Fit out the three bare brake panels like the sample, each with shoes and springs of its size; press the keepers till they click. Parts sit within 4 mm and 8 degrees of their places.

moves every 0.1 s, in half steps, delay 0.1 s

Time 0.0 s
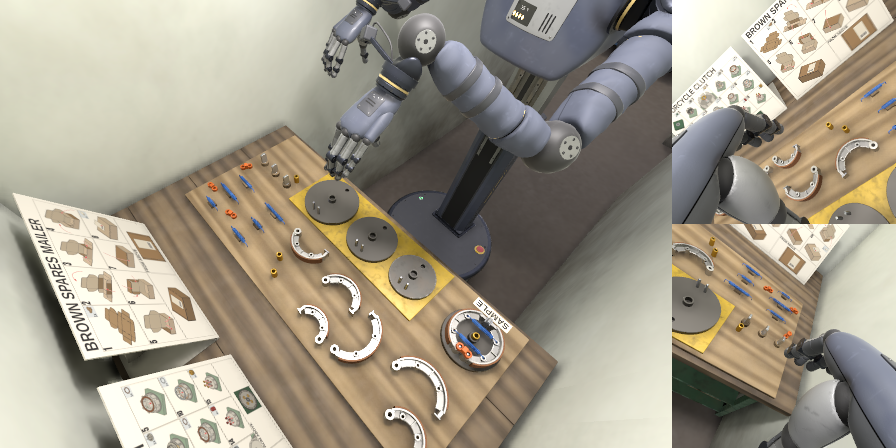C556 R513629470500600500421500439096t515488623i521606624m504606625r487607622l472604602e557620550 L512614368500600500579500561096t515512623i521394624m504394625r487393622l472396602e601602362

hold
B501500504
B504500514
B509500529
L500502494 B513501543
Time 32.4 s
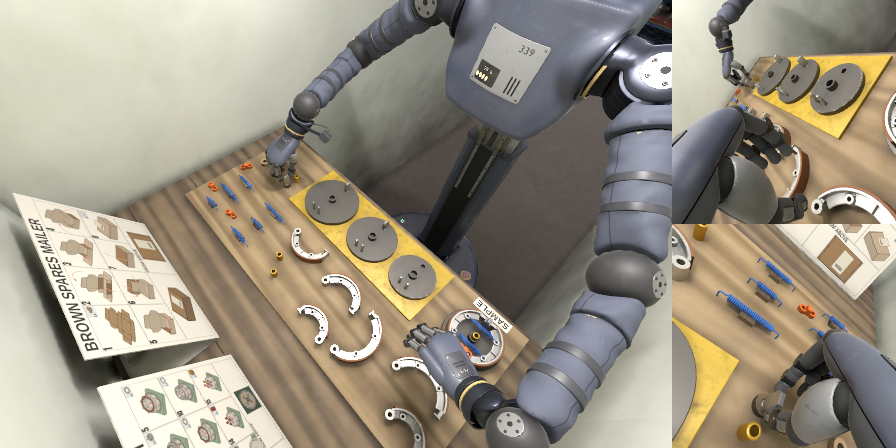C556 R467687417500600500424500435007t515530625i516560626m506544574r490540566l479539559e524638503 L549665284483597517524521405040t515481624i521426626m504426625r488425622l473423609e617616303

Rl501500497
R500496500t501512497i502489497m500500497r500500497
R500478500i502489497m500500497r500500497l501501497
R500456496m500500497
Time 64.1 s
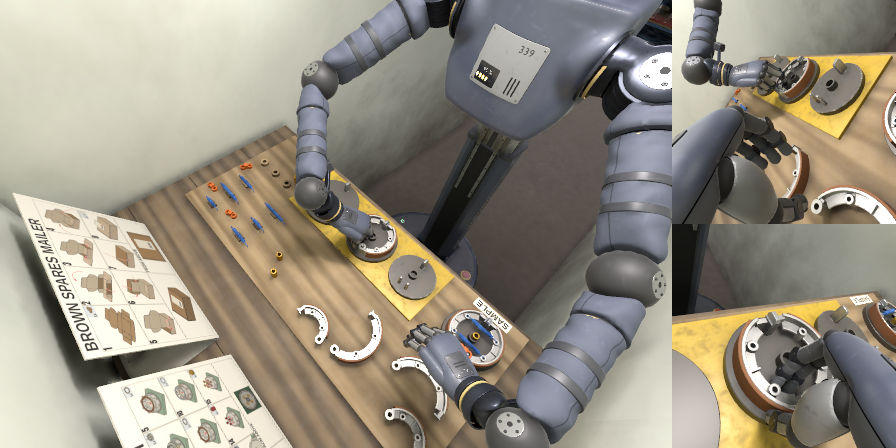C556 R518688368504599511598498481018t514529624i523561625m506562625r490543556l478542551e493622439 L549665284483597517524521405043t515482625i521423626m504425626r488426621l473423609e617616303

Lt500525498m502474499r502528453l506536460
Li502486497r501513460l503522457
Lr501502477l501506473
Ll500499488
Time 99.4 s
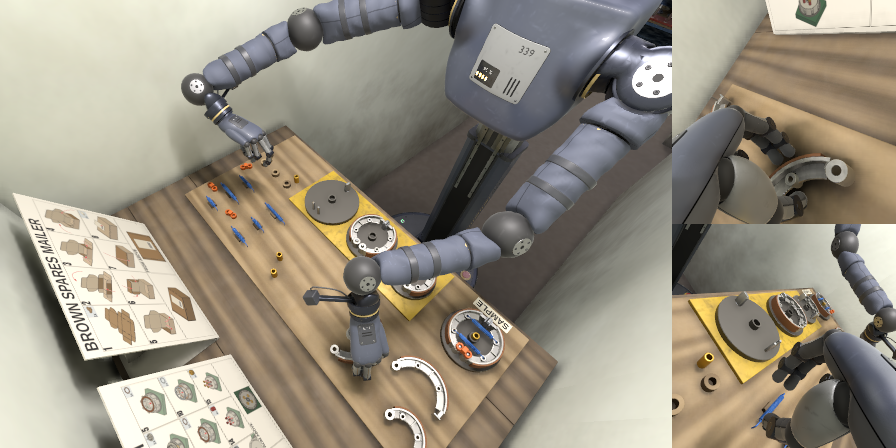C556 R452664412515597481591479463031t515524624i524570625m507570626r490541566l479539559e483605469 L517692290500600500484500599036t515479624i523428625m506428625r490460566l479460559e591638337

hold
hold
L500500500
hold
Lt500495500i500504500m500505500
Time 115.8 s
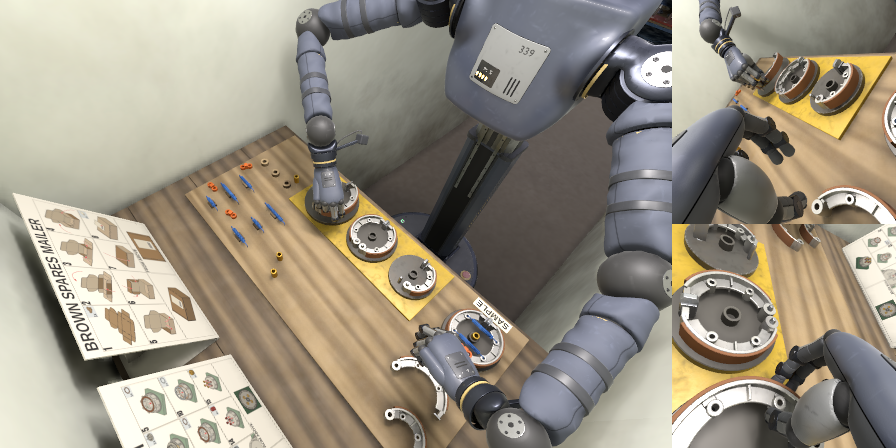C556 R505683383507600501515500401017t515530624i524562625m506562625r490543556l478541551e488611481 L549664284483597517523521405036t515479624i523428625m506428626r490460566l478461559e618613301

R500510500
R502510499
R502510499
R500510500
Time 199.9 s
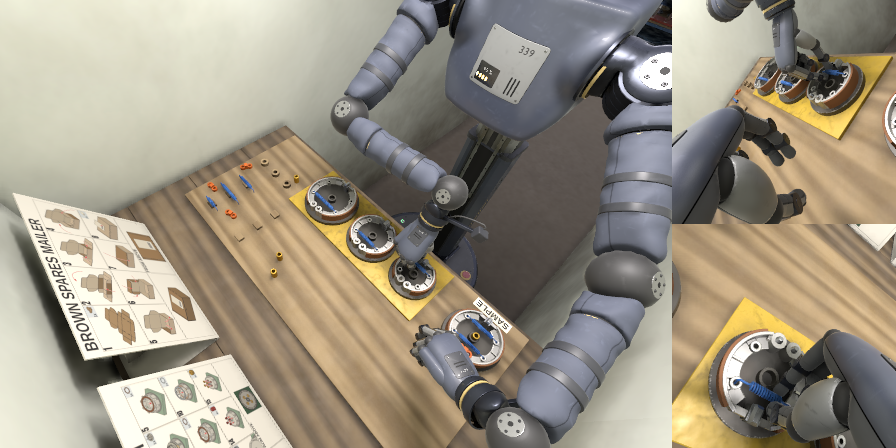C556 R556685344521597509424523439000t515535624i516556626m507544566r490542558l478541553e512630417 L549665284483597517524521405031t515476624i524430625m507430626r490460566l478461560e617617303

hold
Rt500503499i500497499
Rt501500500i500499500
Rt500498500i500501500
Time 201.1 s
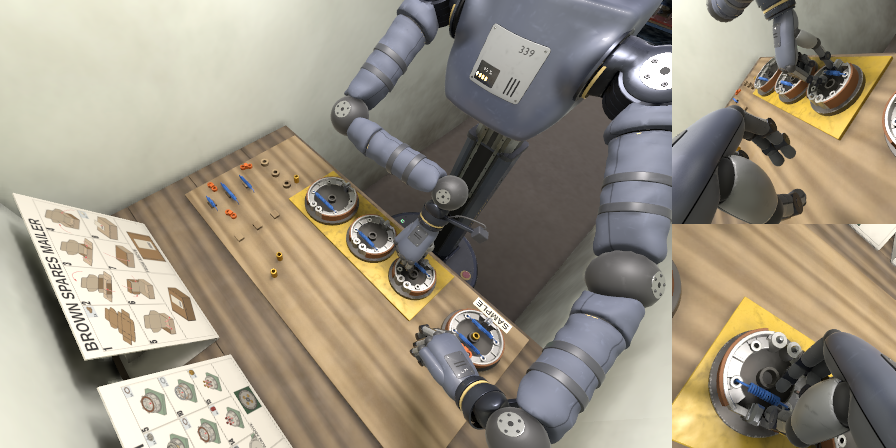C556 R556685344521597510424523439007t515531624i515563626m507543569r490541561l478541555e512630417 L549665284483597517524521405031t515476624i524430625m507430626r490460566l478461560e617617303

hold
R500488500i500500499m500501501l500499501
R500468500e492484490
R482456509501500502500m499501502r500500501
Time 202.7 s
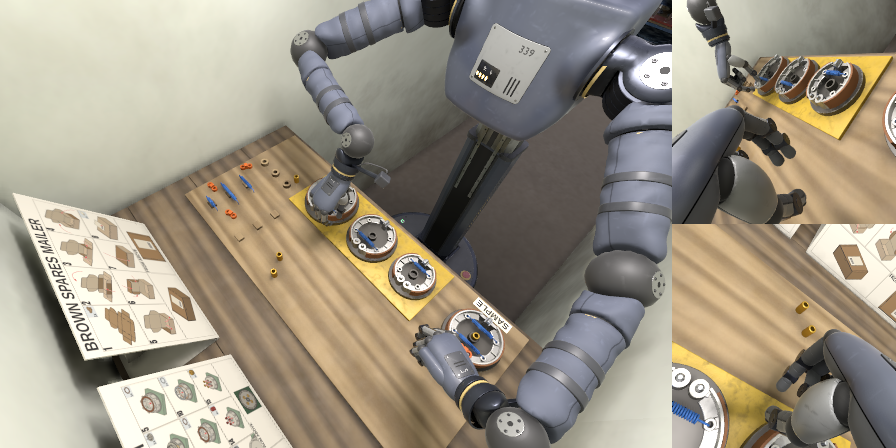C556 R501675372513599506423514437007t515531624i515563625m506544574r490541566l479539559e486613458 L549665284483597517524521405031t515476624i524430625m507430626r490460566l478461560e617616303

R401500550498498505500e493468569
R401500550498498505500e497468568
R399500550498500505500
R399498549498500505500
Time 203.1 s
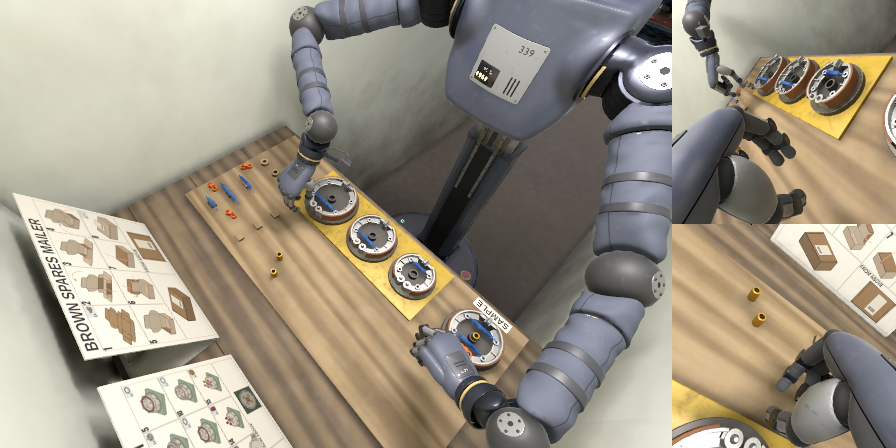C556 R479675383509599505424510436007t515531624i515563625m506544574r490541566l479540559e485606474 L549665284483597517524521405031t515476624i524430625m507430626r490460566l478461560e617617303

R399498550
R401498550497500503500
R401500550498498505500
R399500550498498505500e501476525
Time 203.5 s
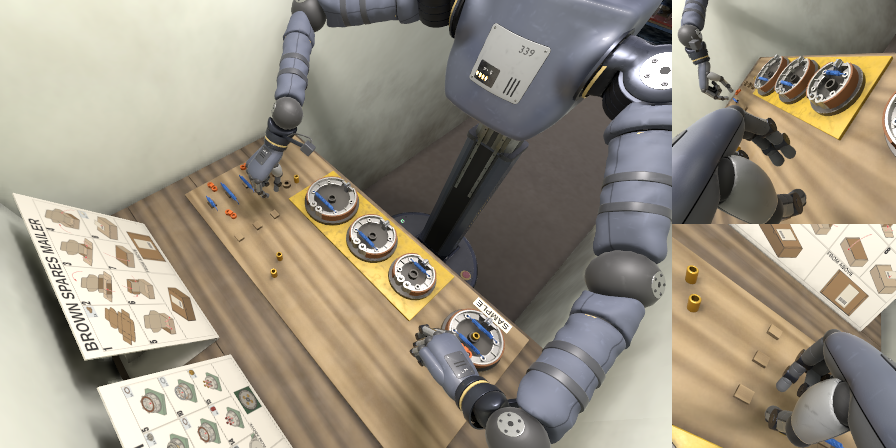C556 R458675394506600503424507436007t515531624i515563625m506544574r490541566l479540559e486601484 L549665284483597517524521405031t515476624i524430625m507430626r490460566l478461560e617616303

R399498549498500505500
R401498548498500505500
R401502550498500505500
R407506547498500505500
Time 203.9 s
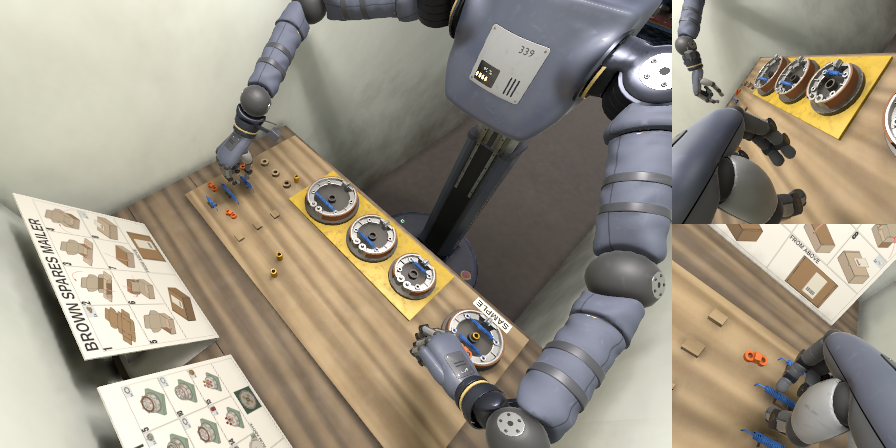C556 R436675405503600502424503435007t515531624i515563625m506544574r490541566l479540559e486598488 L549665284483597517524521405031t515476624i524430625m507430626r490460566l478461560e617617303

R417514541498498505500
R441526530
R468534517499500503500
R489530504
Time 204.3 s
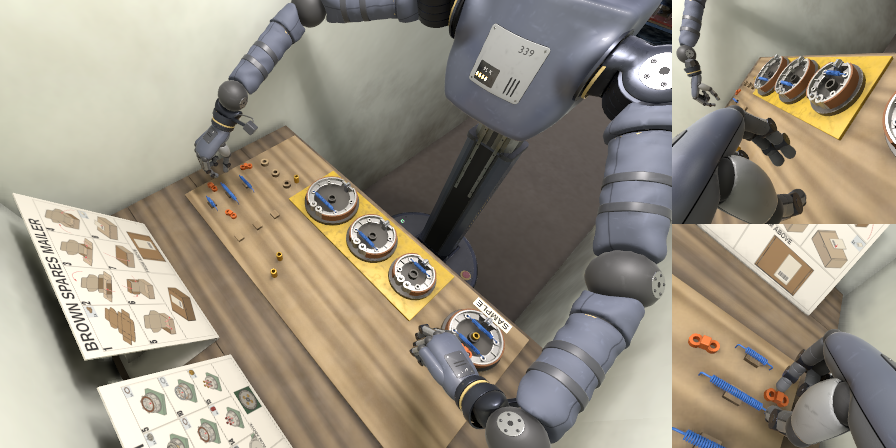C556 R421679413500600500424501435007t515531624i515563625m506544574r490541566l479540559e486599486 L549665284483597517524521405031t515476624i524430625m507430626r490460566l478461560e617617303

R498514501
hold
hold
hold
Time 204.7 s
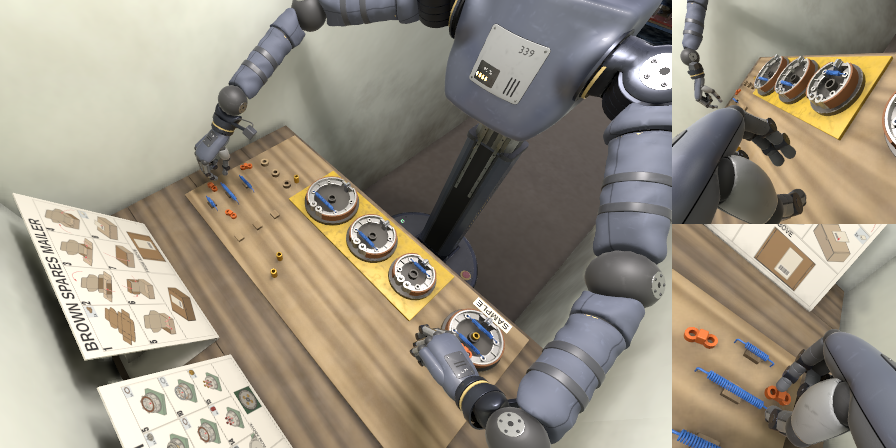C556 R420682413500600500424500435007t515531624i515563625m506544574r490541566l479540559e486601485 L549665284483597517524521405031t515476624i524430625m507430626r490460566l478461560e617617303

R507512491t500498500i500502500
R513526484500498500500
R512530482t500498500
R507528486
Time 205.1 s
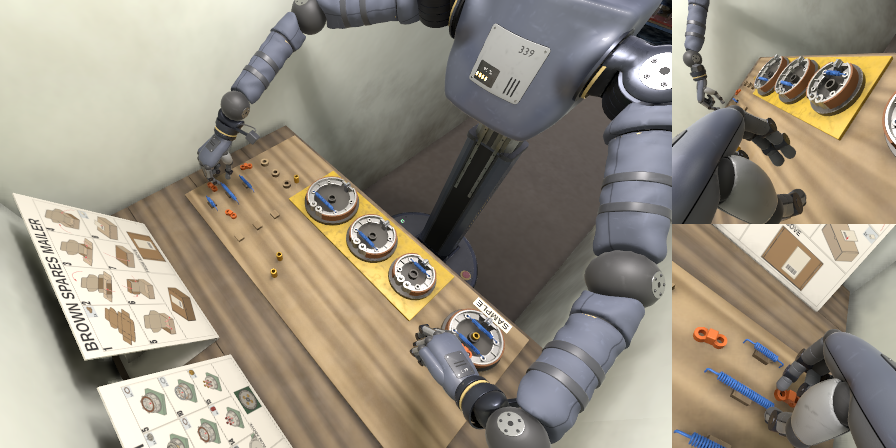C556 R422686411500600500425500434009t515530624i516564625m506544574r490541566l479540559e486602483 L549665284483597517524521405031t515476624i524430625m507430626r490460566l478461560e617617303

R507526491
R505524496e499506487
R502520499
R501516497
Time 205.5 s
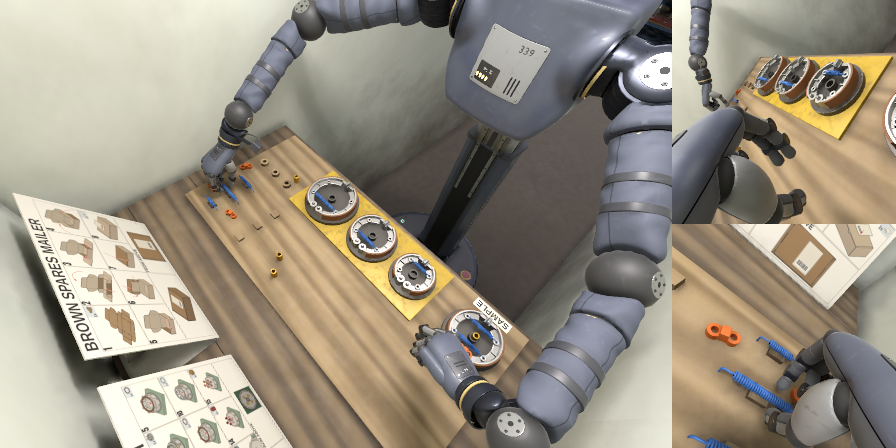C556 R423691410500600500425500434010t515529624i516565625m506544574r490541566l479540559e486605480 L549665284483597517524521405031t515476624i524430625m507430626r490460566l478461560e617616303

hold
R500502500
hold
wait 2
Rt500504500i500498500
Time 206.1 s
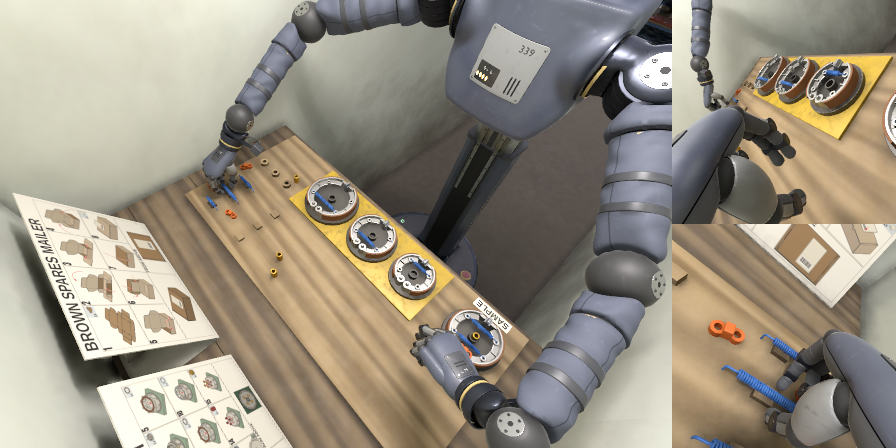C556 R423693409500600500425500434010t515529624i516565625m506544574r490541566l479540559e486606479 L549665284483597517524521405031t515476624i524430625m507430626r490460566l478461560e617616303

Rt500505500
Ri500497500
Rt500504500i500497500
Rt500504500
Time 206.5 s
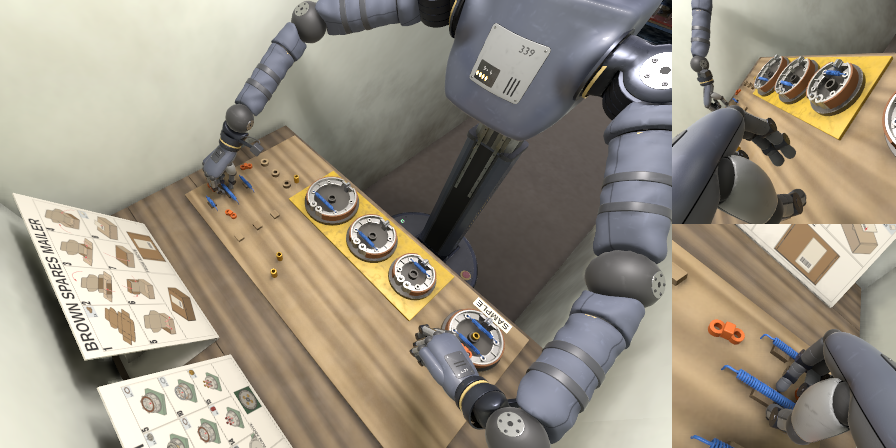C556 R423693409500600500425500434005t515533624i516562625m506544574r490541566l479540559e486606479 L549665284483597517524521405031t515476624i524430625m507430626r490460566l478461560e617616303

Rt500502500i500497500
Rt500501500i500501500
Rt500505498i500496499m500500499l500500499
R500496500t501506498m500500497r500500497l500500497
R500478500
R506458498i501497499m500500497r500500497
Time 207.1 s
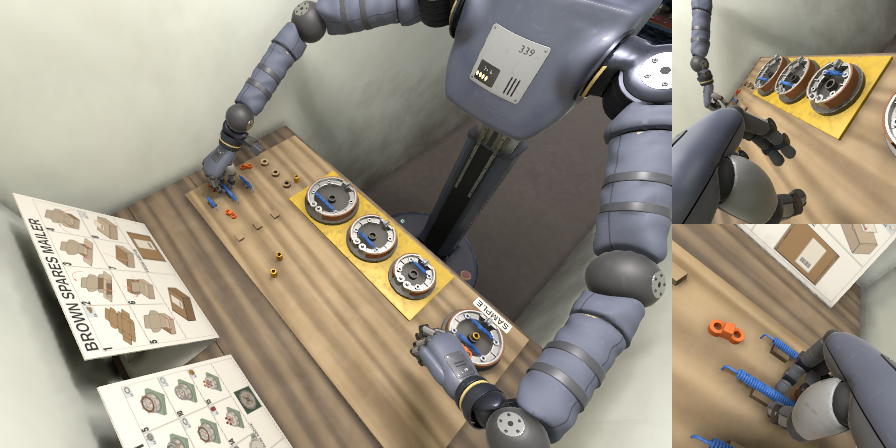C556 R423692409500600500425500434000t515537624i516560625m506544573r490541565l479540558e486606479 L549665284483597517524521405031t515476624i524430625m507430626r490460566l478461560e617616303

R526438490t500503499m500500497r500500497l500500498
R551430482m500500497l500500498
R577440476t500504499i500496499m500500497r500500497l500501498
R594458471t500505499i500495499m500500497r500501498l500501498
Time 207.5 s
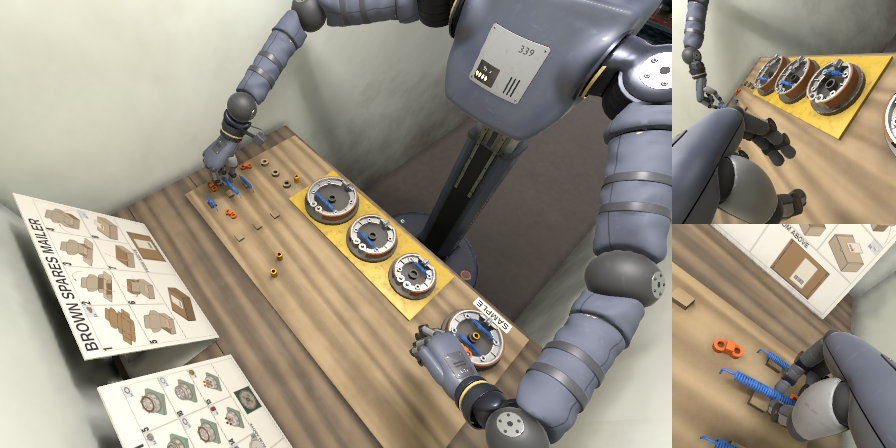C556 R428681407500600500425500434000t515537623i516559625m506544569r490540561l479540555e486600486 L549665284483597517524521405031t515476624i524430625m507430626r490460566l478461560e617616303

R603478472t501506498i501494498m500500497r500501498l501501498
R605486472t501508498i501493498m500500497r500501498l500501498e503494512
R609494476t501509497i501492497m500500497r500501498l500501498e503500507
R610496480t501510497i501491497m500501498r500501498
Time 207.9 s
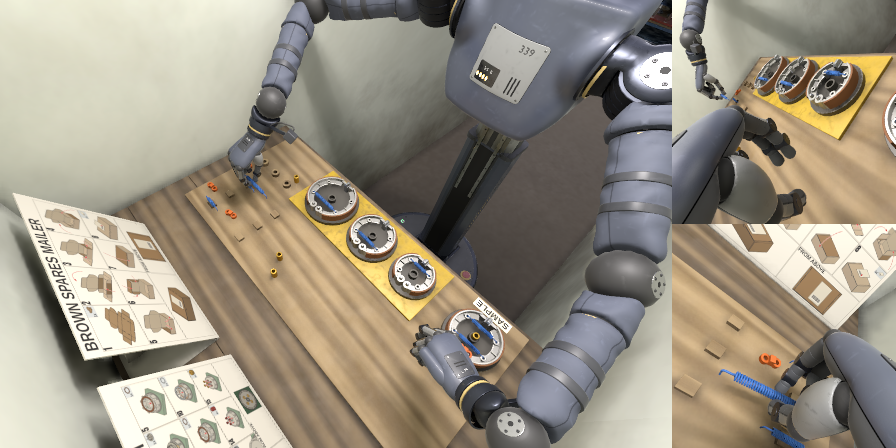C556 R449674401499600500425500434000t515538624i516559625m506544566r490541559l479541553e487599491 L549665284483597517524521405031t515476624i524430625m507430626r490460566l478461560e617617303

R611498486m500501498l500500499
R610500491499498498500i502490497r499501498l500500499
R611500499t501510497
R611502510
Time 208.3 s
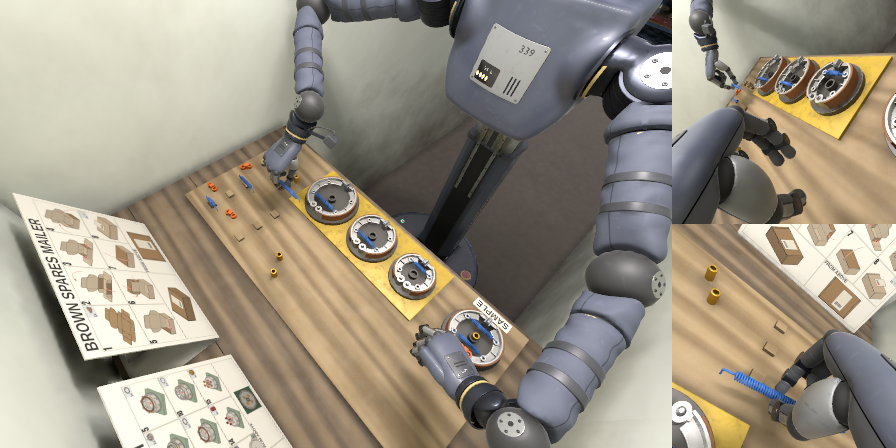C556 R473674397499600500425499434000t515538624i516559625m507545563r490542557l478542551e489601492 L549665284483597517524521405031t515476624i524430625m507430626r490460566l478461560e617616303

R608502522
R601506533e509514507
R585516542
R566526541t501508497i501491497
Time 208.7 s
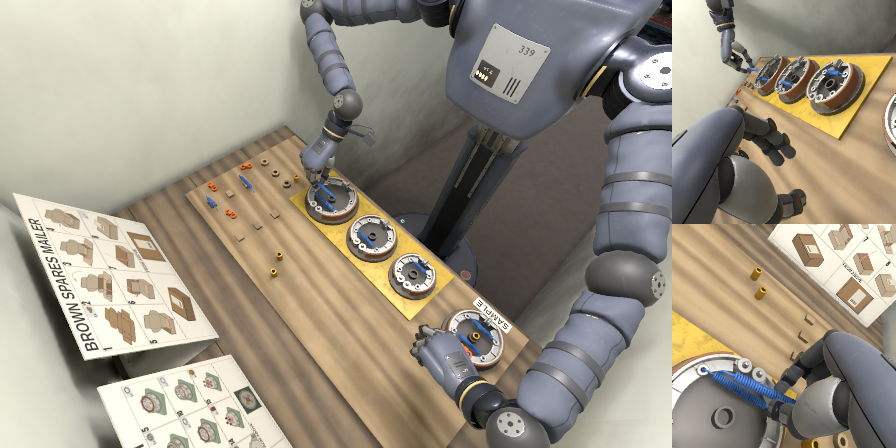C556 R496674401500600500425499434000t515538624i516559625m507545563r489543556l478542551e491605493 L549665284483597517524521405031t515476624i524430625m507430626r490460566l478461560e617616303

R539536528t501507498i501492498
R518538512t501503499i500496499
R503526503m500499502r500500501l501500501
R500508500r500500502l501499502
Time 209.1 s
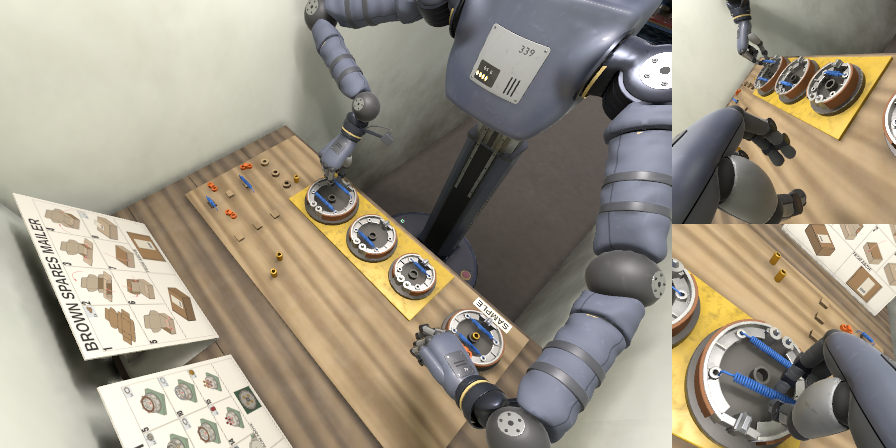C556 R506681407500600500425500434000t515538624i516559625m507545563r489543556l478542551e493609495 L549665284483597517524521405031t515476624i524430625m507430626r490460566l478461560e617616303

Rm500499502
hold
hold
R500500500497502499500
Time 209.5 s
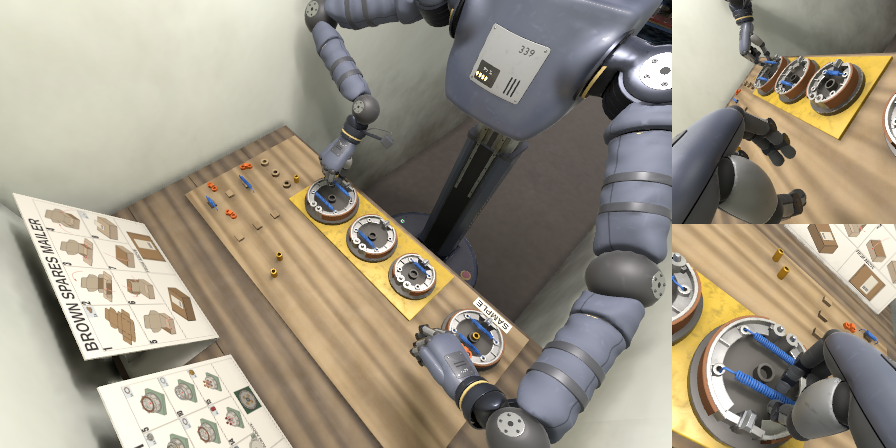C556 R506682407500600500425500434000t515537624i516559625m507544565r490542558l478541553e493610495 L549665284483597517524521405031t515476624i524430625m507430626r490460566l478461560e617616303

R502500499495504498500
R503500501493506498500
R503500501493506498500
hold
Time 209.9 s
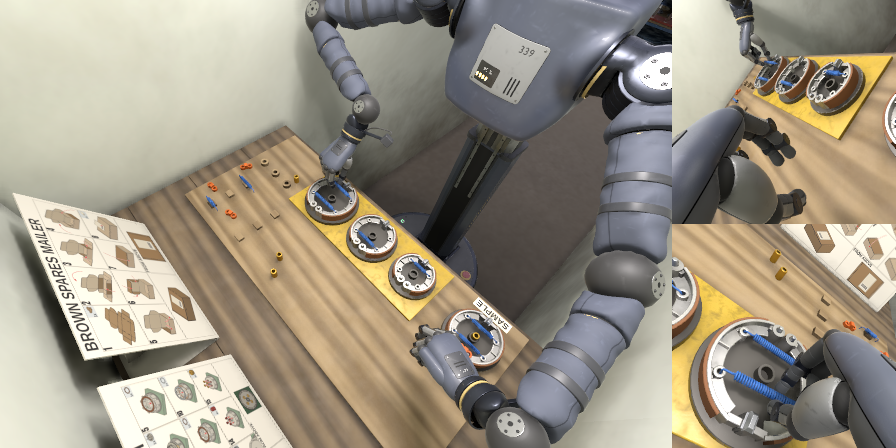C556 R506682407501600497424499436000t515537624i516559625m507544565r490542558l478541553e494610496 L549665284483597517524521405031t515476624i524430625m507430626r490460566l478461560e617616303

R500502500
R500506500
R500508500
R500510500
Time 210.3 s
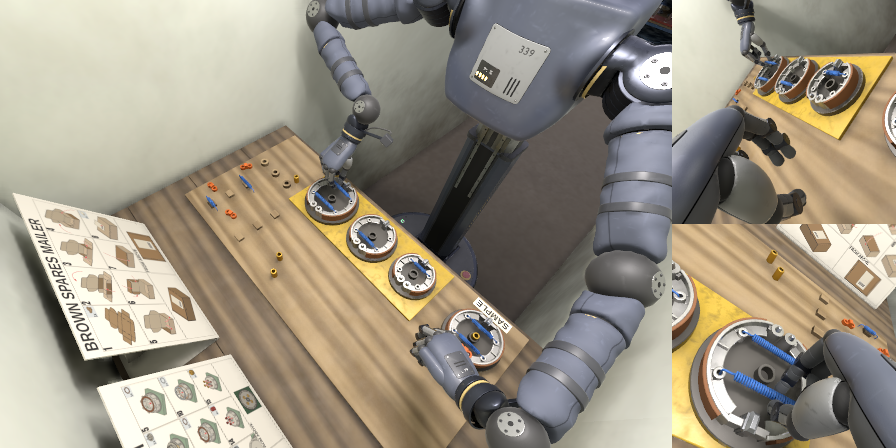C556 R506683407501600495423498437000t515537624i516559625m507544565r490542558l478541553e494610497 L549665284483597517524521405031t515476624i524430625m507430626r490460566l478461560e617616303

R500510500
R501508502
R500506500
R500504500
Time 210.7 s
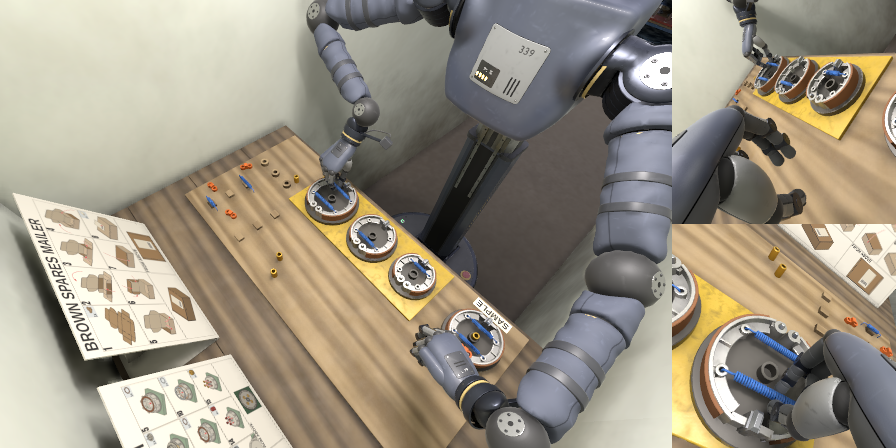C556 R506685407501600495423498437000t515537624i516559625m507544565r490542558l478541553e495611496 L549665284483597517524521405031t515476624i524430625m507430626r490460566l478461560e617616303

hold
hold
Rt500504499i500496499m500500501r500500501
Rt500501500i500499500r500499500
Rt500499500i500501500m500500499r500500499
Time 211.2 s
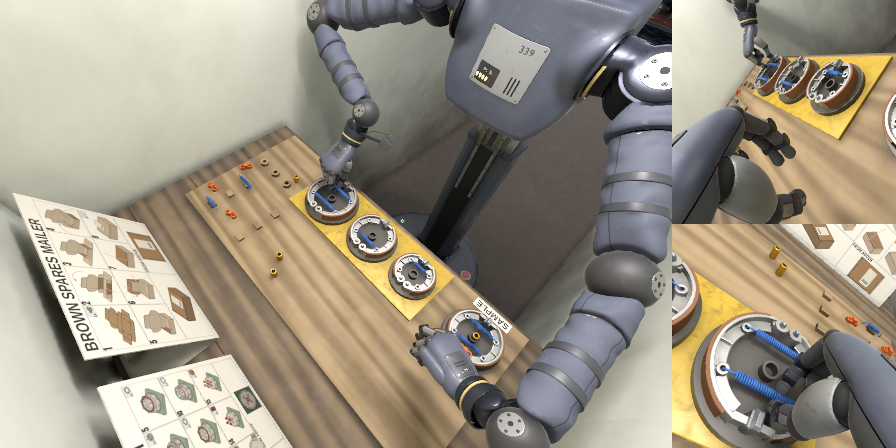C556 R506685407501600495423498437000t515537624i516559625m507544565r490542558l478541553e495611496 L549665284483597517524521405031t515476624i524430625m507430626r490460566l478461560e617616303

Rt500498500i500502500m500500499r500500499
Rt500497500i500503500
hold
Rt500497500i500501500m500500502r500500502l500500502
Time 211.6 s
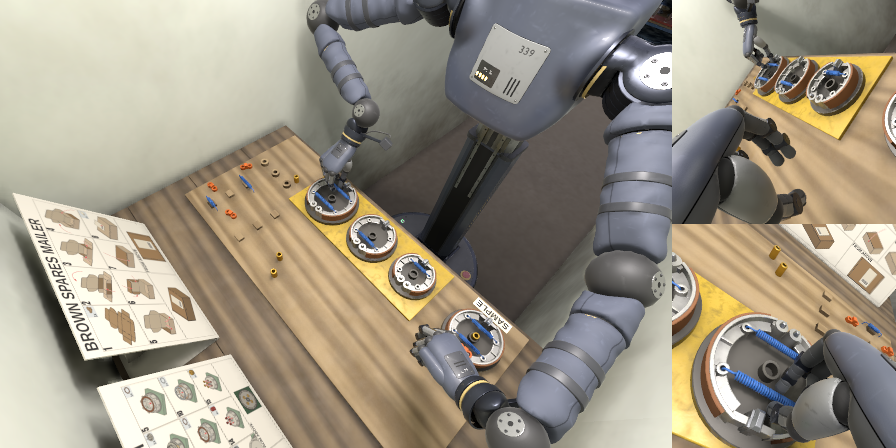C556 R506685407501600495423498437002t515535624i516561625m507544564r490542558l478541553e495611496 L549665284483597517524521405031t515476624i524430625m507430626r490460566l478461560e617616303

Rt500497500m500498504r500500503l500500503
Rm500500507r500499504
Rt500498500i499500500r500500504l500500503
R500496500m500500504r500500502
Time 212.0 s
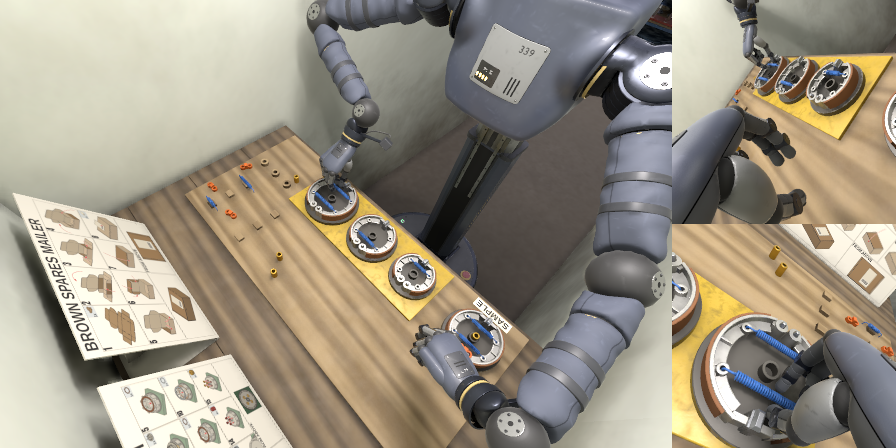C556 R506685407501600495423498437005t515532624i516562625m507542568r490542561l478541555e495611496 L549665284483597517524521405031t515476624i524430625m507430626r490460566l478461560e617616303

R500480500m500500502r500500502
R495464498m499500502r500500502l500500501
R471456486
R443460475m500501502r500500501e483466494
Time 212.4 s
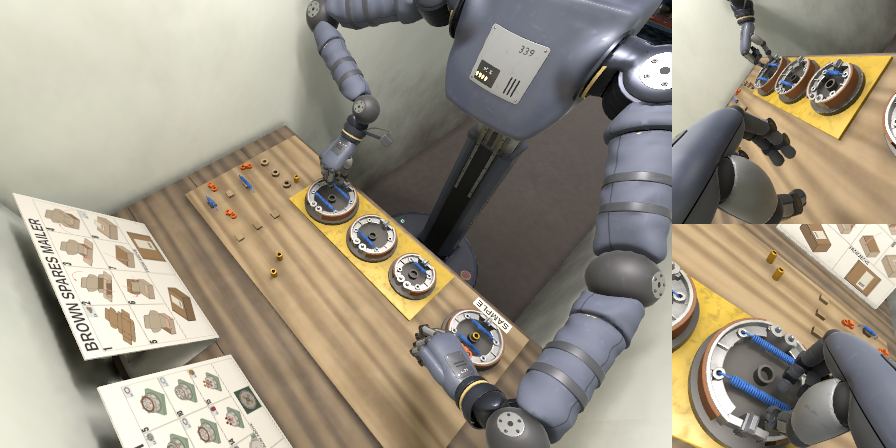C556 R506681407501600495423498437007t515531624i515563625m507543572r490542564l478541557e494609497 L549665284483597517524521405031t515476624i524430625m507430626r490460566l478461560e617616303

R427472477503498501500r500499501l501499501
R425488489m500500501
R440498496r500499501
R458500497l500499501
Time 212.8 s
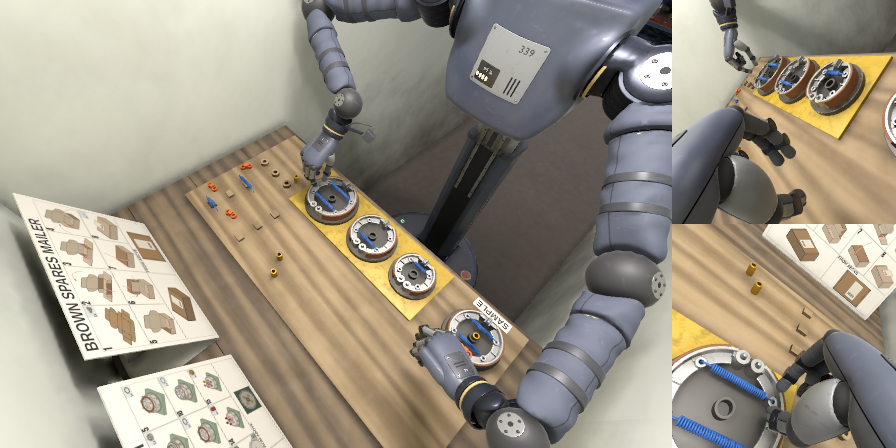C556 R492675403501600496423498436007t515531624i515562625m507544574r490541565l478540559e491603496 L549665284483597517524521405031t515476624i524430625m507430626r490460566l478461560e617616303

R476498499
hold
hold
Rl501500500
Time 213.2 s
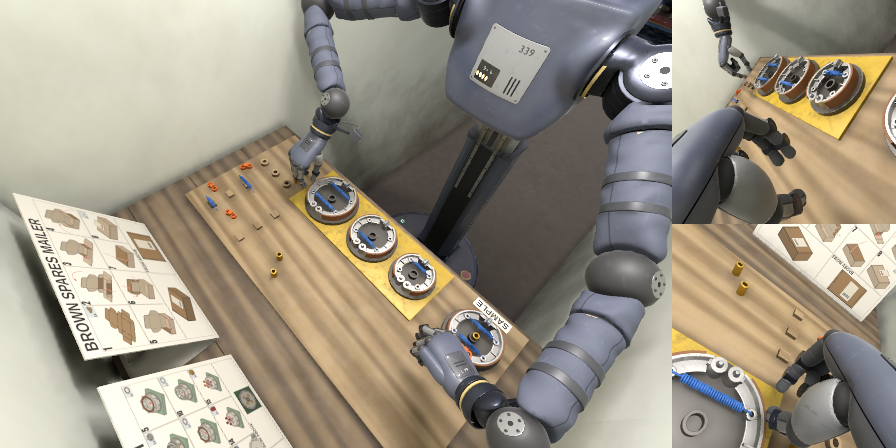C556 R486675403501600496423498436007t515531624i515562625m506543574r490540566l478539559e491602497 L549665284483597517524521405031t515476624i524430625m507430626r490460566l478461560e617616303

hold
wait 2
Re511520506
Re519532514
Re520534513
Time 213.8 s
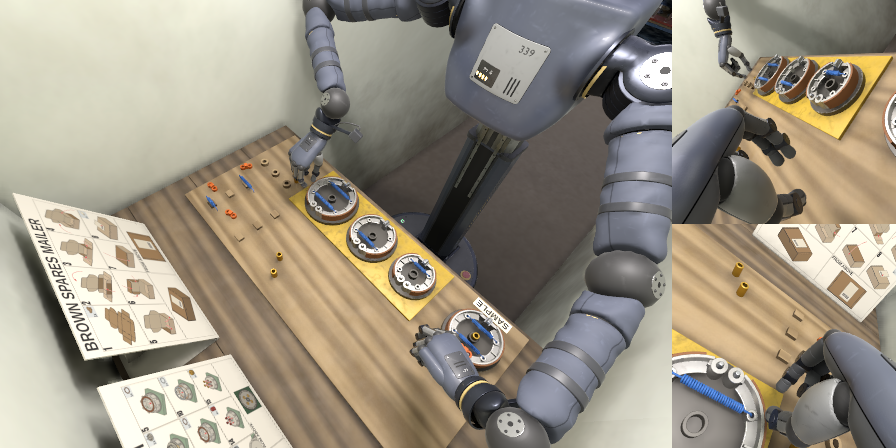C556 R486675403501600496423498436007t515531624i515562625m506543574r490540566l479539559e492603497 L549665284483597517524521405031t515476624i524430625m507430626r490460566l478461560e617616303

R502500499e521536509
Re523538510
Re525538509
Re527540509
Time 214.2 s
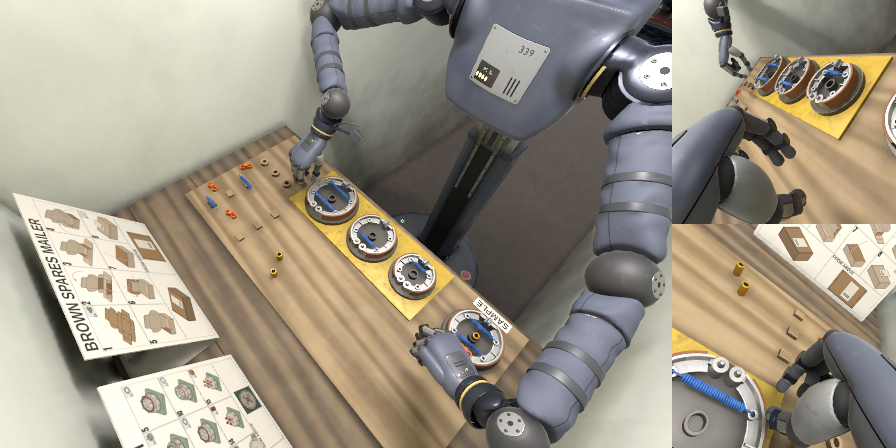C556 R486675403501600496423498436007t515531624i515562625m506543574r490540566l479539559e497611500 L549665284483597517524521405031t515476624i524430625m507430626r490460566l478461560e617617303

Re531542507
Re535544506
Re537548502
Re541552501
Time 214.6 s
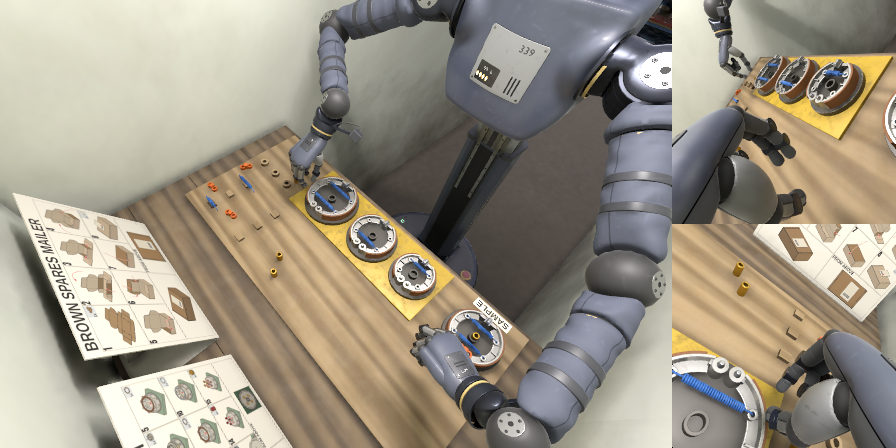C556 R486675403501600496423498436007t515531624i515562625m506543574r490540566l479539559e503620502 L549665284483597517524521405031t515476624i524430625m507430626r490460566l478461560e617616303

Re544554498
Re549556494
R500500500e542546492
Re523522493
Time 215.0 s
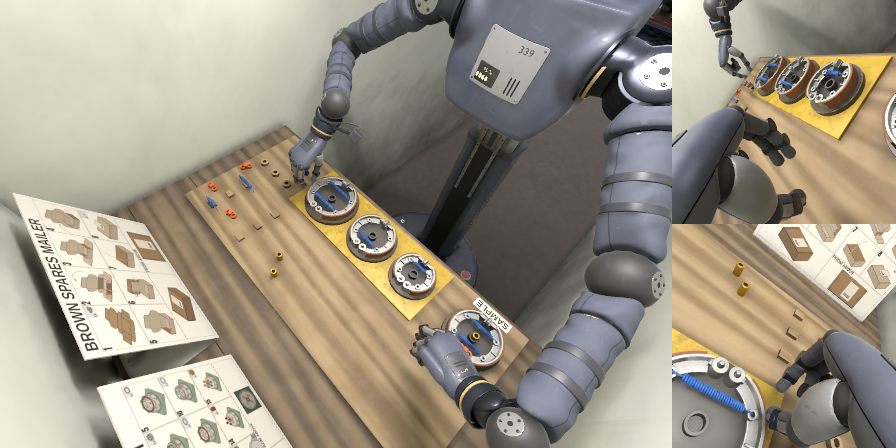C556 R486675403501600496423498436007t515531624i515562625m506543574r490540566l479539559e513631501 L549665284483597517524521405031t515476624i524430625m507430626r490460566l478461560e617617303

hold
hold
hold
R496498501
R482498503503500501500
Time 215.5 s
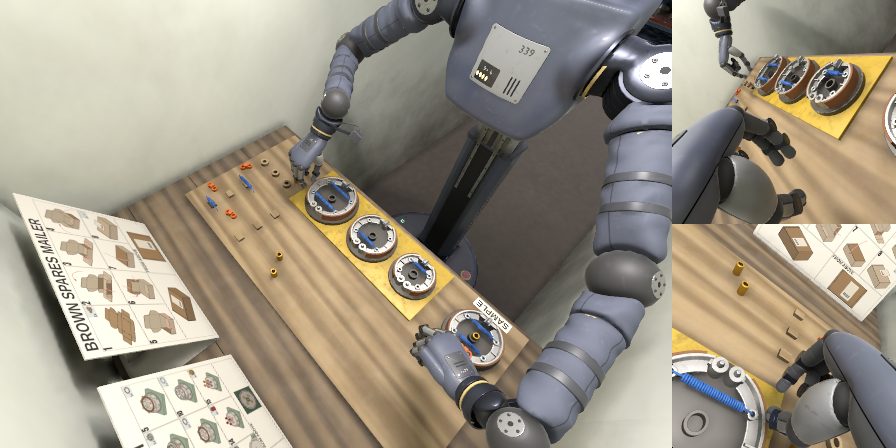C556 R486675403501600496423498436007t515531624i515562625m506543574r490540566l479539559e516634501 L549665284483597517524521405031t515476624i524430625m507430626r490460566l478461560e617616303

R459500505
R435500510502498499500
R417500518502498499500
R406498524
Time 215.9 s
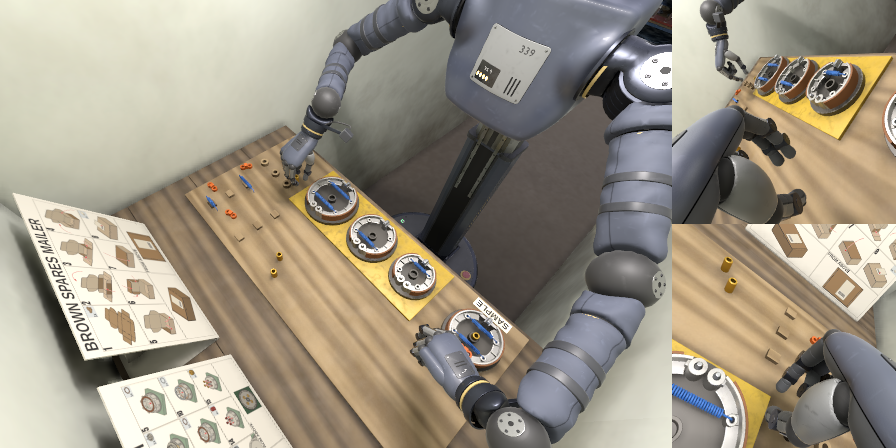C556 R478675404501600498424499436007t515531624i515562625m506543574r490540566l479539559e513632501 L549665284483597517524521405031t515476624i524430625m507430626r490460566l478461560e617616303

R402498530501500502500
R403500536
R403502538503500501500
R404504540
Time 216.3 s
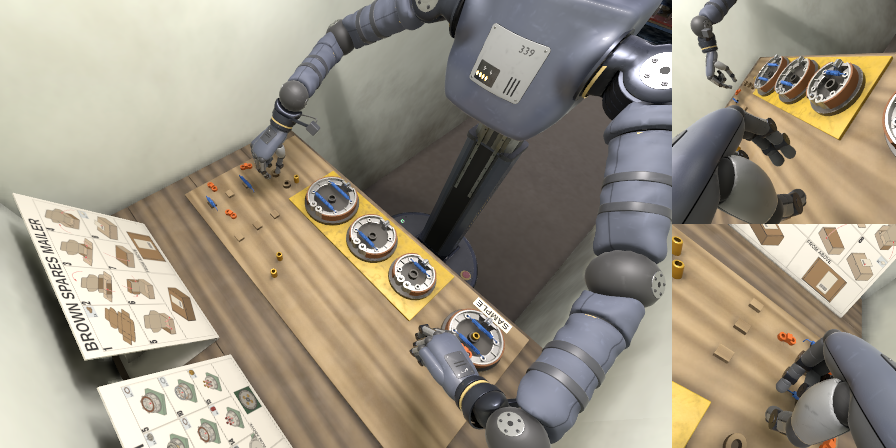C556 R457675411500600499424499435007t515531624i515562625m506543574r490540566l479539559e508625502 L549665284483597517524521405031t515476624i524430625m507430626r490460566l478461560e617616303

R407508541
R417512539501498502500
R432516533
R457524521
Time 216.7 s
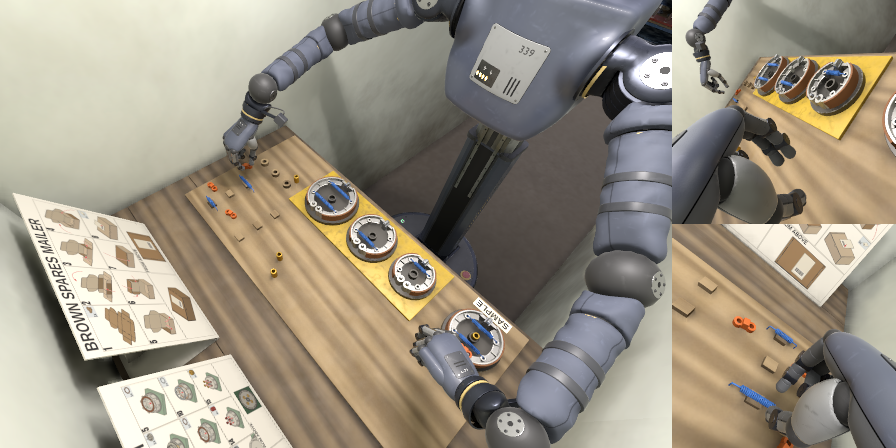C556 R438677420500600500424500435007t515531624i515562625m506543574r490540566l479539559e503622500 L549665284483597517524521405031t515476624i524430625m507430626r490460566l478461560e617616303

R478530511
R493522503
hold
hold
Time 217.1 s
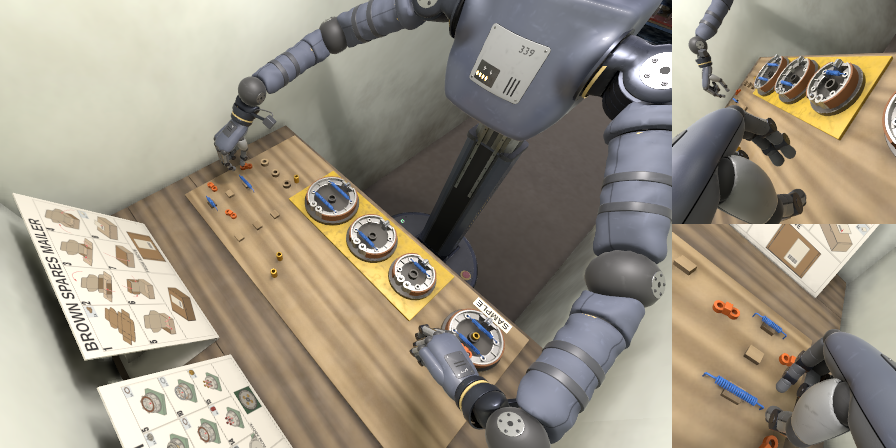C556 R431682423500600500425500434007t515531624i515562625m506543574r490540566l479539559e503623497 L549665284483597517524521405031t515476624i524430625m507430626r490460566l478461560e617616303

hold
hold
R508512493t500498500i500503500
R513522484
R513528484i500502500
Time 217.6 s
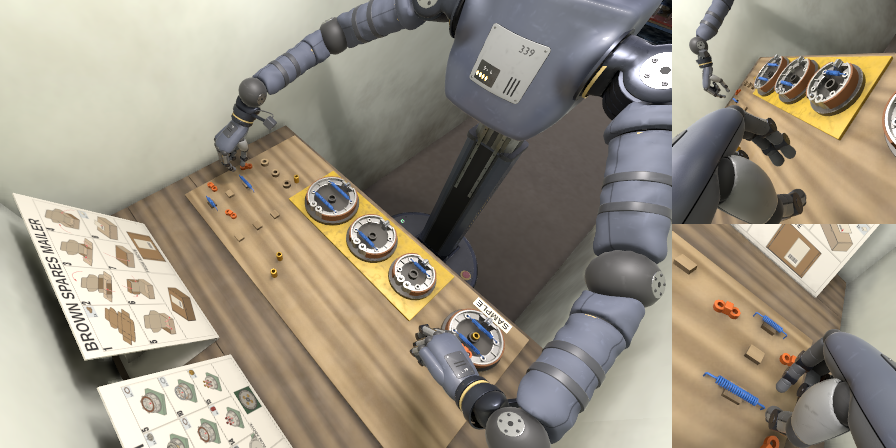C556 R432683422500600500424500434007t515531624i515563625m506543574r490540566l479539559e503623497 L549665284483597517524521405031t515476624i524430625m507430626r490460566l478461560e617616303

R508526488
R506526493
R505524496
R501520497
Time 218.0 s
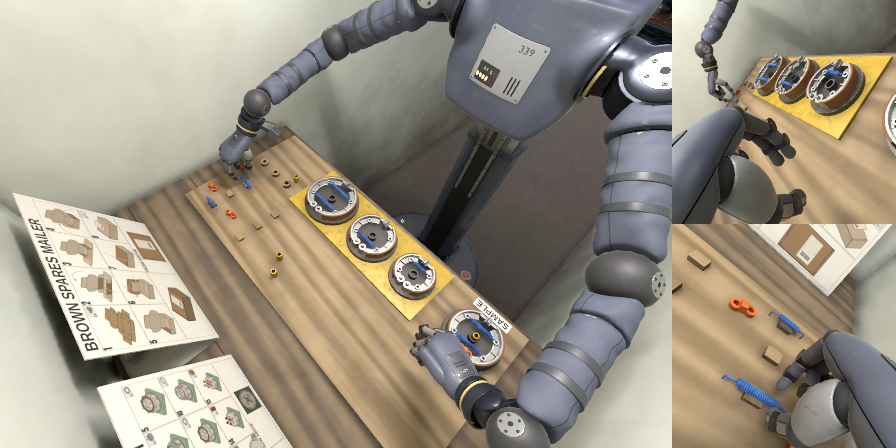C556 R434689420500600500425500434010t515529624i515564625m506543574r490540566l479539559e504627495 L549665284483597517524521405031t515476624i524430625m507430626r490460566l478461560e617616303

R501516497500498500500
R500508500
hold
hold
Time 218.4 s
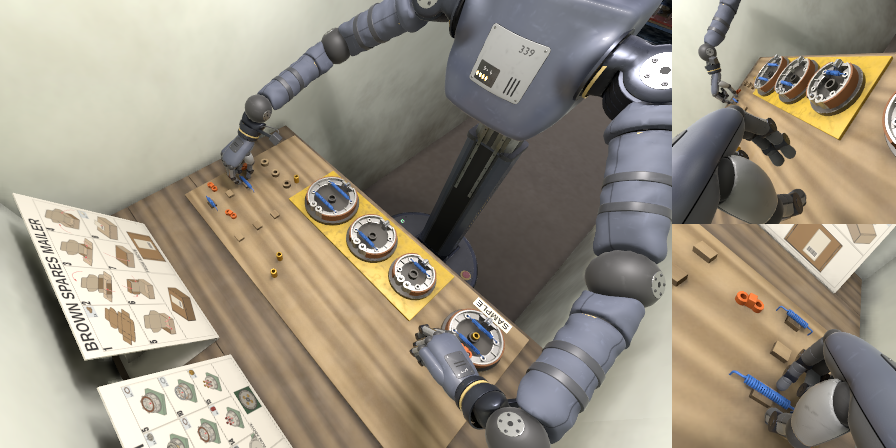C556 R434692419500600500425500434010t515529624i515564625m506543574r490540566l479539559e505628494 L549665284483597517524521405031t515476624i524430625m507430626r490460566l478461560e617616303

R500500500
Rt500504500i500496500
Rt500505500i500495500
Ri500495500
Rt500504500i500495500
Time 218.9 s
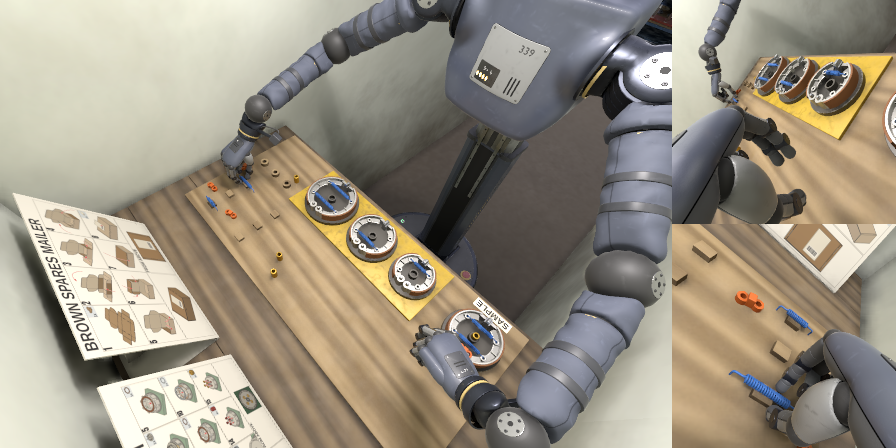C556 R434693419500600500425500434004t515533624i515561626m506543574r490540566l479539559e505628493 L549665284483597517524521405031t515476624i524430625m507430626r490460566l478461560e617616303

Rt500504500i500499500
hold
Rt500504500
Rt500504500
Rt500505500
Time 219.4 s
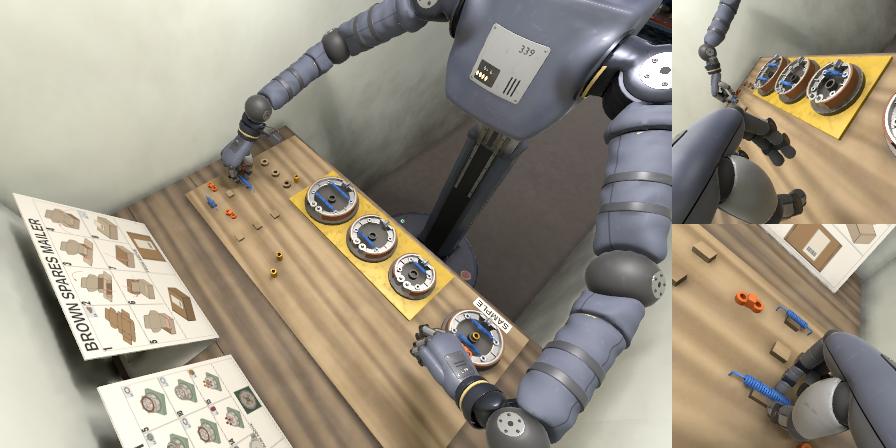C556 R434692419500600500425500434000t515536624i515560626m506543574r490540566l479539559e505628493 L549665284483597517524521405031t515476624i524430625m507430626r490460566l478461560e617616303

Rt501503499i501494499
Rt502507497i502489497m500500497r500500498l500501498
Rt502511495i503485495r500500497l501500497
R500498500t502512495m500500497
